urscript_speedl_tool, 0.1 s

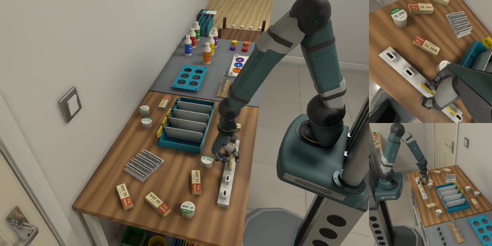R 170 808 712, 58 80 -16, -77 60 21, 8, tips 16 27 124, 19 57 108, 6 44 74. Base. Camera 866, -1 65 76, 100 1 0

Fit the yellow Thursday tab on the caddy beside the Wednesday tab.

speedl(in_tool([0.000, 0.000, 0.000, 0.00, 0.00, 0.00]), a=5)
rq_move(255)
set_thumb([-0.002, -0.011, 0.005])
set_index([0.000, 0.000, 0.000])
set_middle([0.000, 0.000, 0.000])
set_base([0.000, 0.000, 0.00])
